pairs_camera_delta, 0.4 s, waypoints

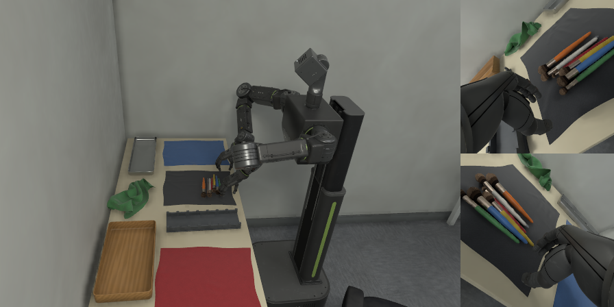R -28 79 1831, -8 85 52, -99 1 -16, 40, tips 13 13 105, 18 65 106, 3 66 105, -11 66 102, -23 67 92. L -8 183 1645, -7 85 52, 99 -2 16, 40, tips 13 -13 104, 18 -65 106, 3 -66 105, -10 -66 102, -23 -68 92. Base. Camera 1069, 7 -85 -52

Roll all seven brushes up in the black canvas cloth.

R: position x=+1 y=+26 z=+16 grip=+1 thumb thumb_x=+0 thumb_y=+0 thumb_z=+0 index index_x=+0 index_y=+0 index_z=+0 middle middle_x=+0 middle_y=+0 middle_z=+0 ring ring_x=+0 ring_y=+0 ring_z=+0 little little_x=+0 little_y=+0 little_z=+0 | L: position x=+0 y=+32 z=+27 rotation rx=+0.1 ry=+0.1 rz=+0.1 grip=+1 thumb thumb_x=+0 thumb_y=+0 thumb_z=+0 index index_x=+0 index_y=+0 index_z=+0 middle middle_x=+0 middle_y=+0 middle_z=+0 ring ring_x=+0 ring_y=-1 ring_z=+0 little little_x=+0 little_y=+0 little_z=+0 | base forward=+0 left=+0 turn_left=+0.0
